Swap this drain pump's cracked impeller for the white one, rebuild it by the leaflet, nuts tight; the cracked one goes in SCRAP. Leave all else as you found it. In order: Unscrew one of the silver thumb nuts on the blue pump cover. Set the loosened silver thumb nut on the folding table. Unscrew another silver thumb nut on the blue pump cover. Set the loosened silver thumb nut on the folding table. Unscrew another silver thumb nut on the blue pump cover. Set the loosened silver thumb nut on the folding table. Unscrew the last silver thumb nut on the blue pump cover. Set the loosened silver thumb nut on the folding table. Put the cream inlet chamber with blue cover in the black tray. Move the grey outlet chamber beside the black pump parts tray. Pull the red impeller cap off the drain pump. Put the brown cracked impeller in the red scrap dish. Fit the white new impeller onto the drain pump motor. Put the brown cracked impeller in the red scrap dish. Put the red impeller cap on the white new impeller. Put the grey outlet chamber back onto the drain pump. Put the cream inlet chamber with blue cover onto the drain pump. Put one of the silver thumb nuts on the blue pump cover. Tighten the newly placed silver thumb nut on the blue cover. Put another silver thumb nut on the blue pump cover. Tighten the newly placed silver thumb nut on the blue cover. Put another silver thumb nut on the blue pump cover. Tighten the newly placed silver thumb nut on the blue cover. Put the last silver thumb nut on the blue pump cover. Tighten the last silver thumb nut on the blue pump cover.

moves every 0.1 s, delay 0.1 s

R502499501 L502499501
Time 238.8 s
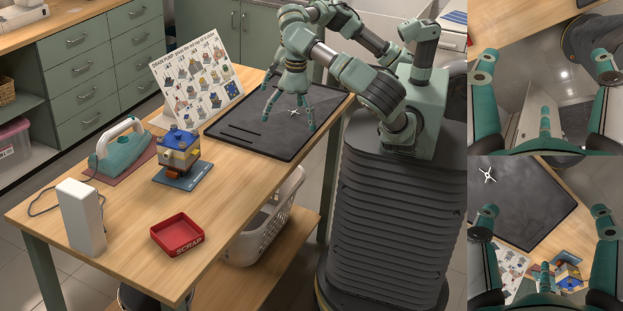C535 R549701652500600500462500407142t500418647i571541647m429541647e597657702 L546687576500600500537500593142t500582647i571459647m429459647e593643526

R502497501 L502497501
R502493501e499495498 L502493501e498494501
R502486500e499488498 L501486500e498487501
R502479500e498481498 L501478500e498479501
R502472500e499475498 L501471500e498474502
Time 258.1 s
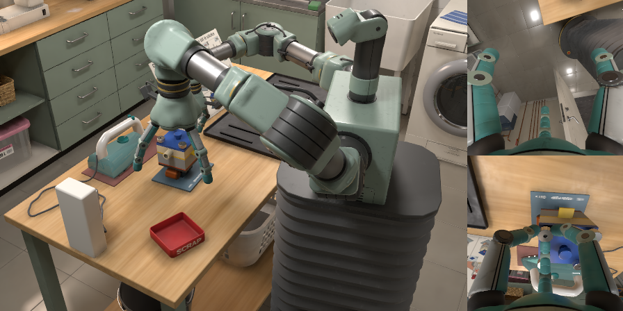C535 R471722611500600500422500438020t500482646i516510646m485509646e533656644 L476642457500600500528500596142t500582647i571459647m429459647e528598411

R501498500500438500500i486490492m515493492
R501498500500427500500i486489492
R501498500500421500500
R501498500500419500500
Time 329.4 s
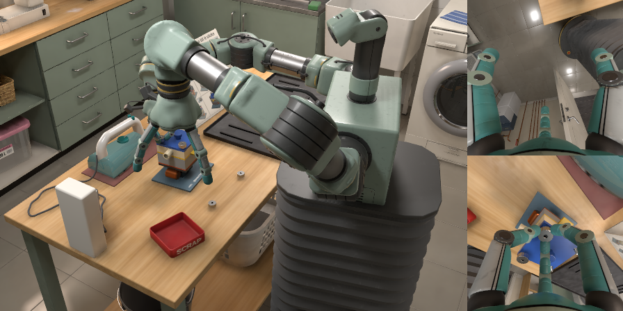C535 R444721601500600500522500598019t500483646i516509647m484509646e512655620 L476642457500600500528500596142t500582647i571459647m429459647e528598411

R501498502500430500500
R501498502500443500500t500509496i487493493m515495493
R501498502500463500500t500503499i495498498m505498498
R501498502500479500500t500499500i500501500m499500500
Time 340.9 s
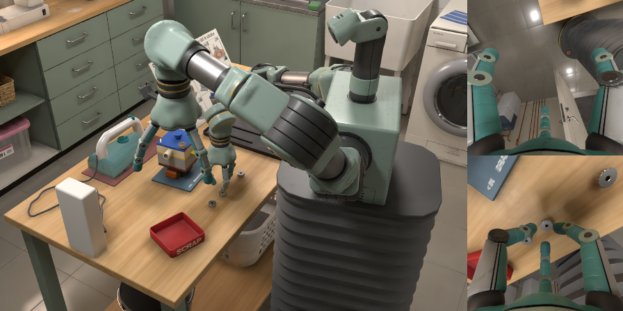C535 R493745575500600500597500477031t500477647i521512647m480512647e528686635 L476642457500600500528500596142t500582647i571459647m429459647e528598411

R478442514500556500500
R475442516500563500500
R474445516500567500500
R473450517500569500500e491474496
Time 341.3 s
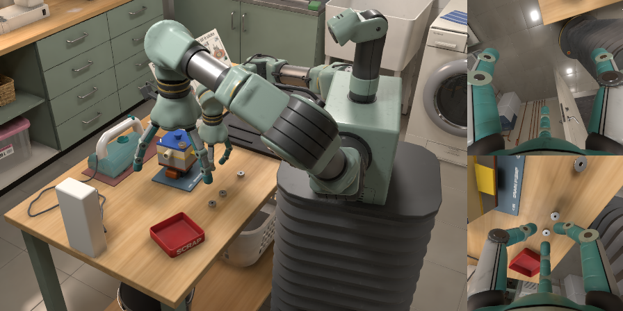C535 R487728578500600500572500431031t500477647i521512647m480512647e526678636 L476642457500600500528500596142t500582647i571459647m429459647e528598411

R474460517500570500500e492476496
R473469517500570500500e493478496
R473481517500570501500e493484495
R473489517500570501500e494492494
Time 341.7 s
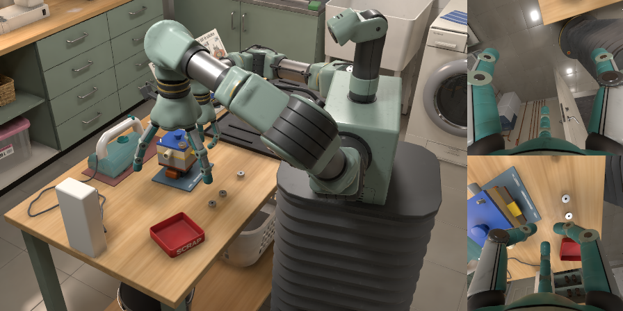C535 R478714583500600500507500400031t500477647i521512647m480512647e524671635 L476642457500600500528500596142t500582647i571459647m429459647e528598411

R473495517500570501500e493493493
R474497517500569500500e493497492
R476499516500564500500
R479499514500556500500
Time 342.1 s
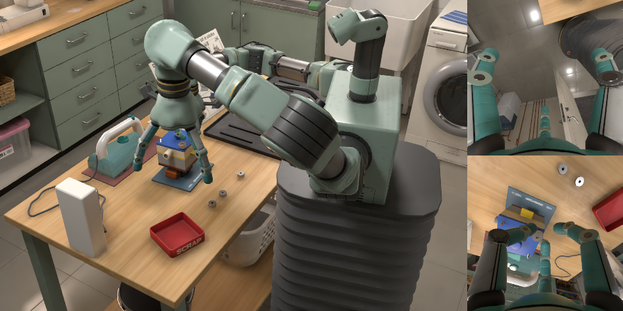C535 R469712588500600500438500422031t500477647i521512647m480512647e522668633 L476642457500600500528500596142t500582647i571459647m429459647e528598411

R484499511500543501500
R489499508500530501500
R495499505500518501500
hold
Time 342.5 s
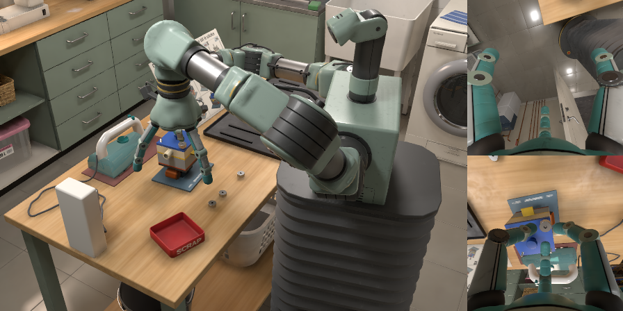C535 R463712592500600500407500463031t500477647i521512647m480512647e520669631 L476642457500600500528500596142t500582647i571459647m429459647e528598411

hold
hold
hold
hold
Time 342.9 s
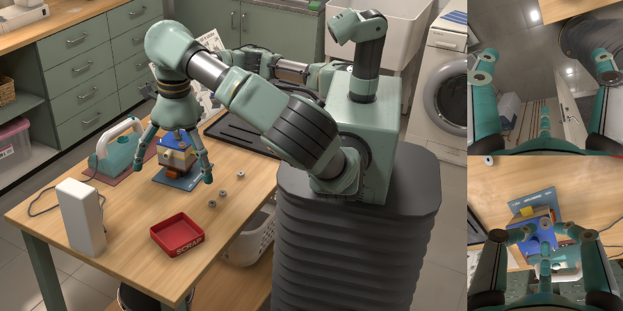C535 R462712593500600500404500471031t500477647i521512647m480512647e520670630 L476642457500600500528500596142t500582647i571459647m429459647e528598411

hold
hold
R501500500
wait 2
R502503500
R502508500
R502516500
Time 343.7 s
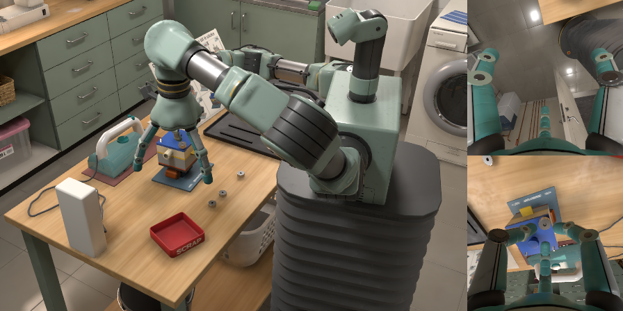C535 R462712592500600500404500471031t500477647i521512647m480512647e520670630 L476642457500600500528500596142t500582647i571459647m429459647e528598411

R501523500
R501523501500499500500
R502519500t500504500i495498500m504497500
R502511500t500505500i495497500
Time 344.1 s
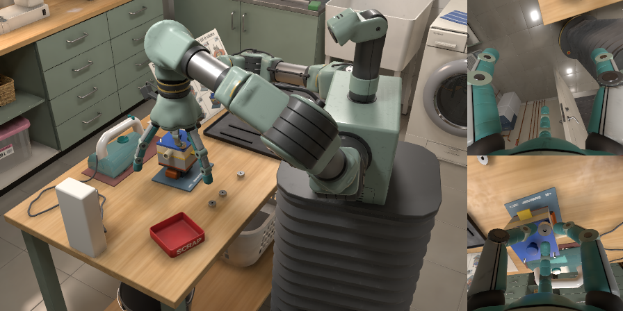C535 R462718592500600500404500470031t500477647i521512647m480512647e520674630 L476642457500600500528500596142t500582647i571459647m429459647e528598411

R502506500500500500500t500505500i495497500m505497500
Ri495497500m505497500
Rt500501499i498499499m502499499
Rt500506498i493496496m507495496
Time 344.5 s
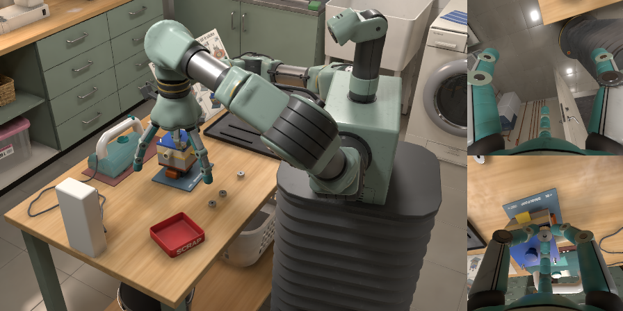C535 R462721592500600500405500470022t500481647i516509648m483510648e521676630 L476642457500600500528500596142t500582647i571459647m429459647e528598411

Rt500511495i487492492m513492492
Rt500514494i483490490m517489490
Rt500509496i489494494m512492494
R501498501500498500500
R501498501500488500500
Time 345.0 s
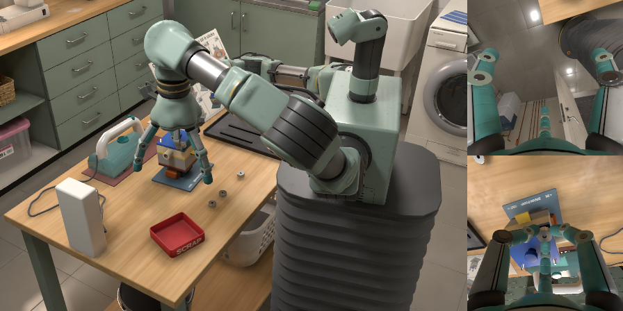C535 R462722592500600500405500470020t500482646i515508646m484510646e520676630 L476642457500600500528500596142t500582647i571459647m429459647e528598411

R501499501500475500500
R501499501500455501500
R501499501500438501500
R501498501500426500500t500510495i489493494m513493493
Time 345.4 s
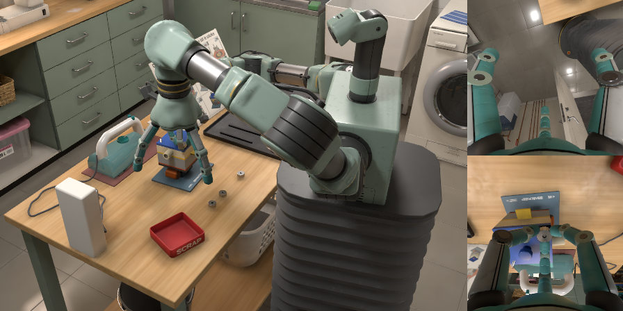C535 R462722592500600500417500444020t500481646i514509646m484509647e520675630 L476642457500600500528500596142t500582647i571459647m429459647e528598411

R501498501500421500500
R501498501500419500500
R501498501500418500500t500511495i487492493m514491492
R501498501500418500500t500512495i486491492m515490492
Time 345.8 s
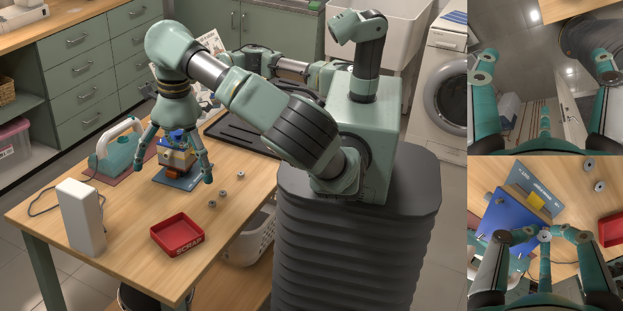C535 R462722592500600500485500401020t500482646i515509646m484509646e521669632 L476642457500600500528500596142t500582647i571459647m429459647e528598411

R501498501500418500500t500513494i485490491m516490491e498486499
R501498501500418500500
R501498500500418500500
R500498500500417500500
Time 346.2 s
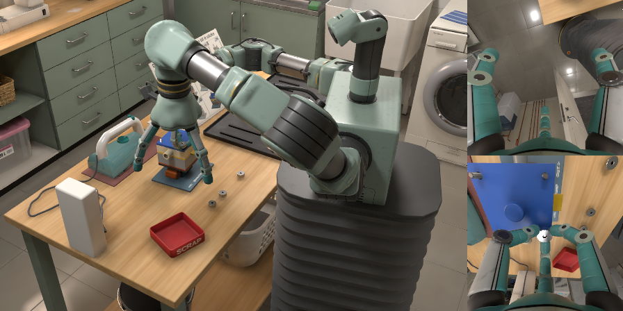C535 R463722592500600500565500424019t500482646i515509646m484509646e521664632 L476642457500600500528500596142t500582647i571459647m429459647e528598411

R500498500500417500500
R501498500500417500500
R501498500500418500500
R501498499500418500500
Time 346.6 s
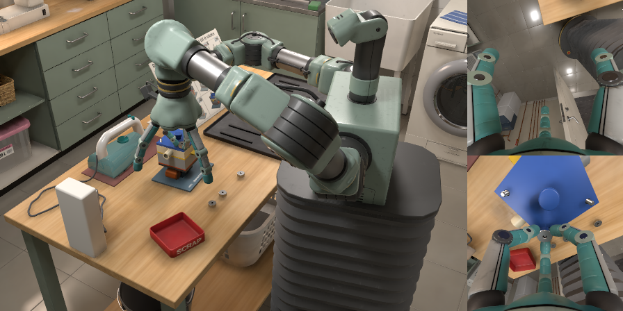C535 R462722593500600500600500502019t500482646i515509646m484510646e521659632 L476642457500600500528500596142t500582647i571459647m429459647e528598412

R501498499500418500500
R501498499500418500500
R501498499499418500500
R501498499500418500500
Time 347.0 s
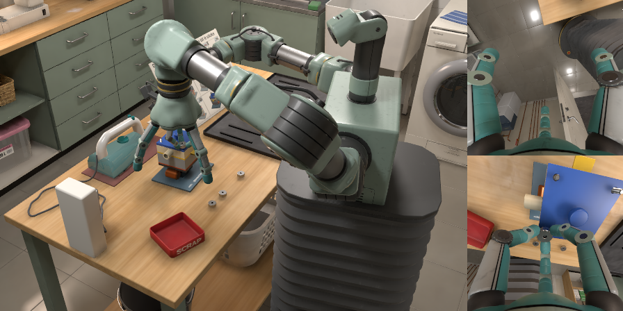C535 R462722593500600500564500577019t500482646i515509646m484510646e521654631 L476642457500600500528500596142t500582647i571459647m429459647e528598412

R502498500500418500500
R502498500500417500500
R502498500500419500500
R502498500500430500500
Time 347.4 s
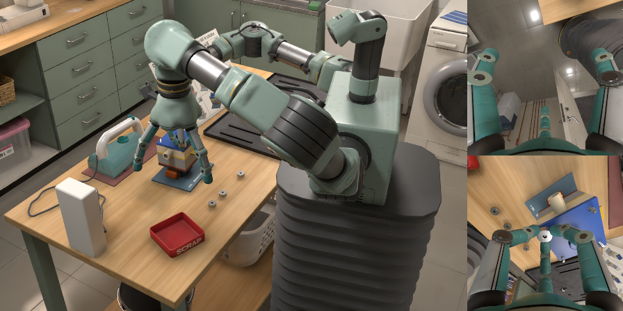C535 R462722593500600500482500598019t500482646i515509646m484510646e521650631 L476642457500600500528500596142t500582647i571459647m429459647e528598412

R502498500500444500500t500509496i489492494m512491493
R502498500500463500500t500503499i496497498m504497498
R502499500500479500500t500499500i501500500m499500500
Rt500498500i502501500m499501500
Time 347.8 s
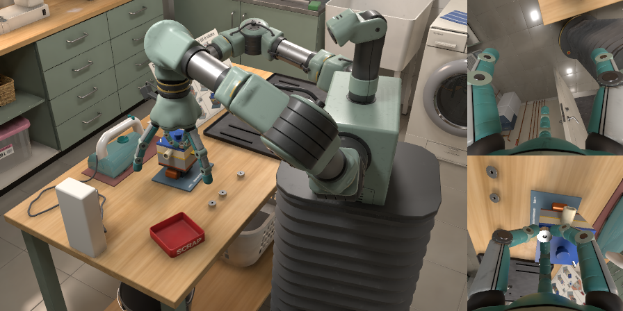C535 R462721592500600500431500572021t500481646i515509646m483510647e521648630 L476642457500600500528500596142t500582647i571459647m429459647e529598411

R502499500500499500500t500497500i503501500m498502500
R502499500500512500500t500497500i503501500m498502500
R501499501500527500500t500498500
R501499501500546500500i502502500m498501500e498509500
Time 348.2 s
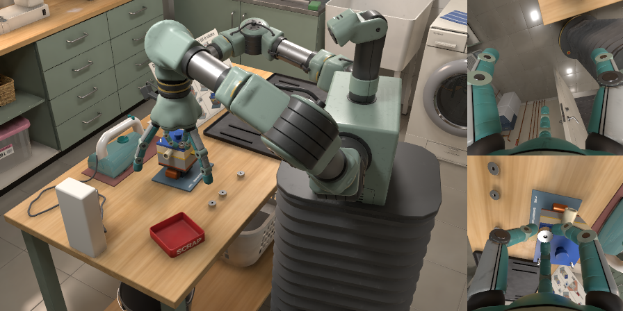C535 R462721592500600500432500573027t500478646i518510646m481512647e521648630 L476642457500600500528500596142t500582647i571459647m429459647e529598411

R501499501500563500500t500499500i502501500
R502499501500574500500i502501500
R501499501500579500500t500499500
R502499501500581500500
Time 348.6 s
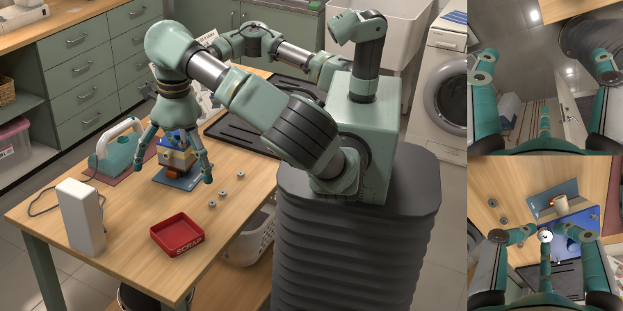C535 R462721592500600500488500599031t500477646i520512647m480512647e520650631 L476642457500600500529500596142t500582647i571459647m429459647e528598411

R501499501500582501500
R502498500500582501500
R502499500500582501500
R502499500500582500500e498518500
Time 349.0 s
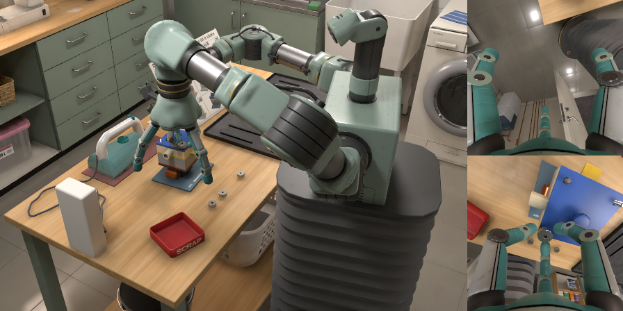C535 R462721592500600500568500573031t500476646i521512647m480512647e521653631 L476642457500600500529500596142t500582647i571459647m429459647e528598411

R501499500500582500500
R501499501500582500500
R501499501500582500500
R501499501500583500500
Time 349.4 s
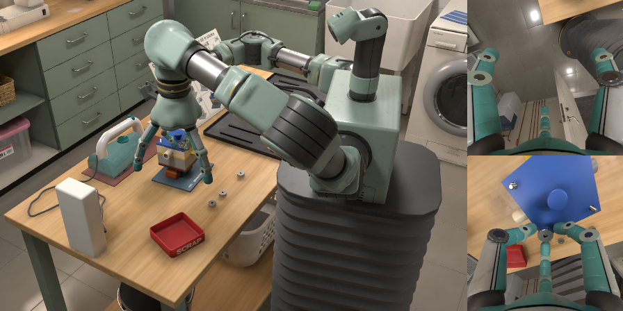C535 R462721592500600500600500496031t500476646i521512647m480512647e521658632 L476642457500600500529500596142t500582647i571459647m429459647e528597411

R502499500500583500500
R502499500500583500500
R502499500500582500500
R501499500500582501500
